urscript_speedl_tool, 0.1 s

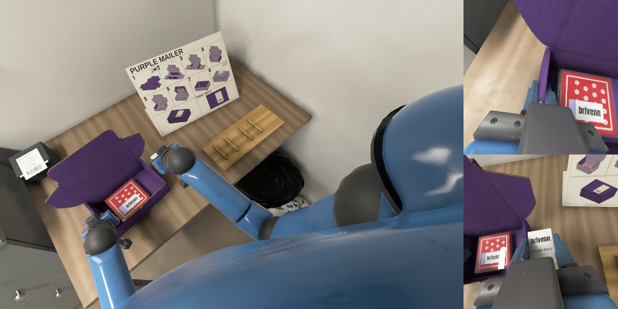R -251 689 389, -52 72 46, 66 0 75, 49. L -453 783 196, -51 74 44, 66 0 75, 13. Base. Camera 1599, 0 86 50, 100 0 0

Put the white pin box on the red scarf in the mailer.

speedl(in_tool([-0.003, -0.273, 0.025, 0.00, 0.00, 0.00]), a=5) # right
rq_move(129) # right
speedl(in_tool([0.000, 0.000, 0.000, 0.00, 0.00, 0.00]), a=5) # left
rq_move(228) # left
set_base([0.000, 0.000, 0.00])
